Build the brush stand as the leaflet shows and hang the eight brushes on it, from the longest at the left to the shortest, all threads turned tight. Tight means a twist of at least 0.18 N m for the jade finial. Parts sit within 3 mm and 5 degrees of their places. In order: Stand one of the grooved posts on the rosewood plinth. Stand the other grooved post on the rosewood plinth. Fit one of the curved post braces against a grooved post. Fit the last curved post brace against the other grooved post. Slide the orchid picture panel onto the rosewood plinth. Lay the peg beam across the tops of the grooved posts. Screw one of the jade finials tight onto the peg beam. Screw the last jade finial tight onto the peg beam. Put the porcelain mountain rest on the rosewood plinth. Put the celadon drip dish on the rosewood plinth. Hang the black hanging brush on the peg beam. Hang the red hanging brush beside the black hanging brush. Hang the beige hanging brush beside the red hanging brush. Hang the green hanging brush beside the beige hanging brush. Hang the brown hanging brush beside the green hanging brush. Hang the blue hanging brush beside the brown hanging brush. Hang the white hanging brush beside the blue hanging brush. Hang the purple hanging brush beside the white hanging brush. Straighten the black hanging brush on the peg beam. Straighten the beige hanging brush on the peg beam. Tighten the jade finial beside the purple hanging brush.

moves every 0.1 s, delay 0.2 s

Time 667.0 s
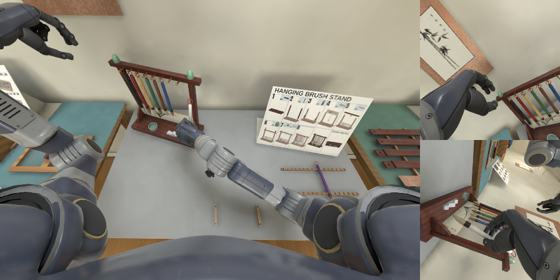C558 R480614340503532595400495504008t515534625i524557626m506557626r490541560l479540554e571631265 L408549354510583555485556418022t515472625i524435625m506435626r490460566l478461560e407596297 E500557

R465498531514502497500
R472499532512502498500
R480499531509501498500
R491500528506501498500e491488519
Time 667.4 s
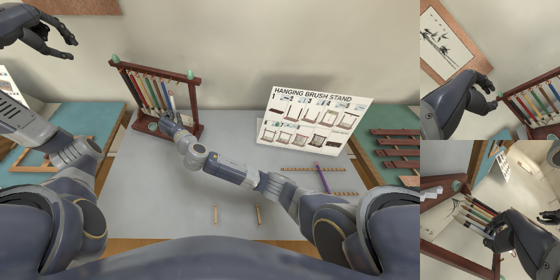C558 R463611354507508599400499507008t515534625i524557626m506557626r490541560l479540554e557626282 L408550354510583555485555418022t515472625i524435625m506435626r490460566l478461560e407596297 E500557

R499500524504501499500e497490514
R503501518
R505501513
R504500507
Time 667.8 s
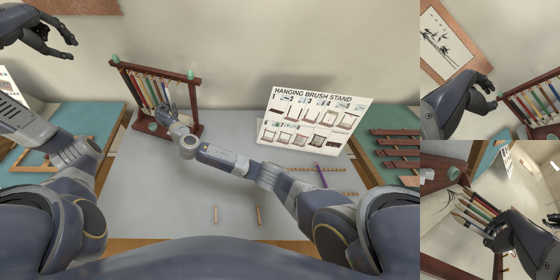C558 R460611364508502600400500508008t515534625i524557626m506557626r490541560l479540554e555622287 L408550354510583555485556418022t515472625i524435625m506435626r490460566l478461560e407596297 E500557

hold
hold
hold
hold
R502499499
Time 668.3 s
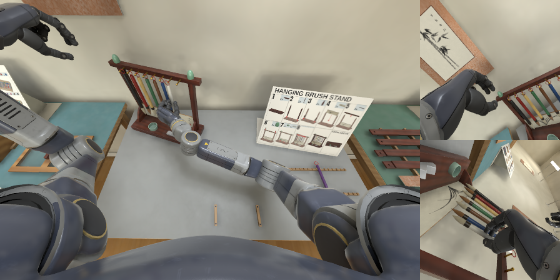C558 R461611367508502600400500508008t515534625i524557626m506557626r490541560l479540554e555621289 L408550354510583555485556418022t515472625i524435625m506435626r490460566l478461560e407596297 E500557

R502499498
hold
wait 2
R501500500500501500500
hold
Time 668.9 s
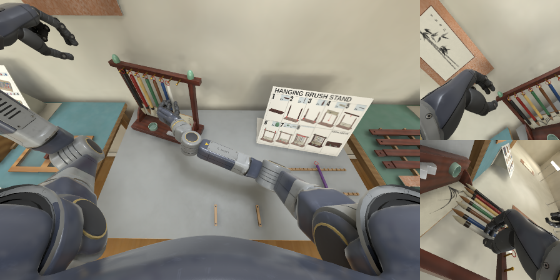C558 R462611366508502600400500508008t515534625i524557626m506557626r490541560l479540554e556621288 L408550354510583555485556418022t515472625i524435625m506435626r490460566l478461560e407596297 E500557

R502500503500501500500
R503500506
R504499507
R504499507
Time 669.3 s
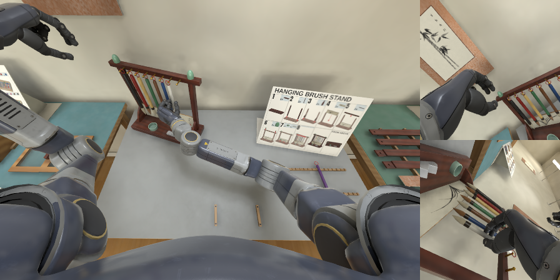C558 R462612368510502599400500510008t515534625i524557626m506557626r490541560l479540554e555621289 L408550354510583555485556418022t515472625i524435625m506435626r490460566l478461560e407596297 E500557

R504501506
R503502504
R502502501
R501502499
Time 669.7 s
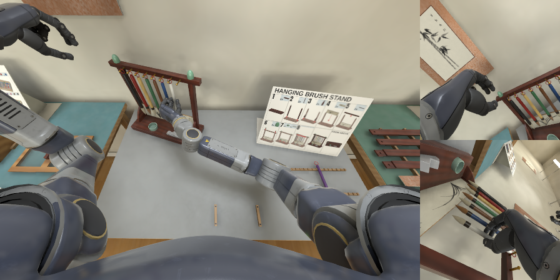C558 R463612371510503599400500510008t515534625i524557626m506557626r490541560l479540554e555621289 L408550354510583555485556418022t515472625i524435625m506435626r490460566l478461560e407596297 E500557

hold
hold
hold
hold
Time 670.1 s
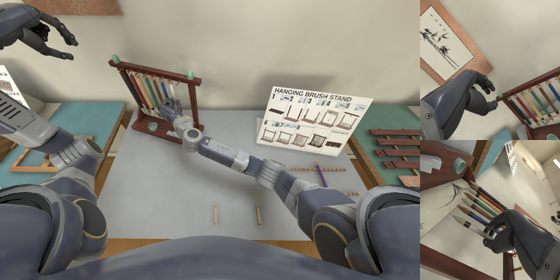C558 R463613371510502599400500510008t515534625i524557626m506557626r490541560l479540554e555621289 L408550354510583555485556418022t515472625i524435625m506435626r490460566l478461560e407596297 E500557

hold
Rt500504499i499498499m500499499
Rt501500500i500499500m500499500
Rt500498500i500502500m500501500
Rt500497500i500503500m500503500
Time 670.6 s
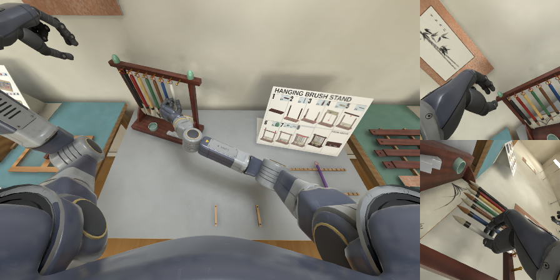C558 R463613371510502599400500510009t515534625i524557626m506558626r490541560l479540554e555621289 L408550354510583555485556418022t515472625i524435625m506435626r490460566l478461560e407596297 E500557

Rt500497500i500504500m500504500
Ri500505500m500505500r500500501l500500501
Rt500499500m500503500r500500502l500499502
Ri500501500r500499503l501498503
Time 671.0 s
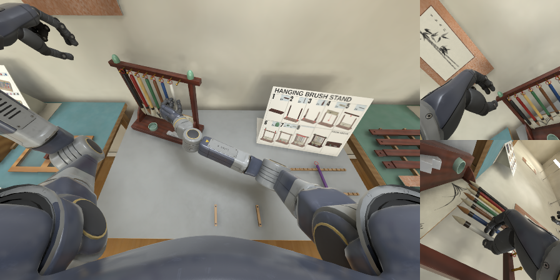C558 R463613371510502599400500510015t515530625i524561626m506561626r490541560l479540554e555621289 L408550354510583555485556418022t515472625i524435625m506435626r490460566l478461560e407596297 E500557

Rt500501500r500499503l501499503
Rr500500502
R501500496r500500502l500500502
R500499491r500500502
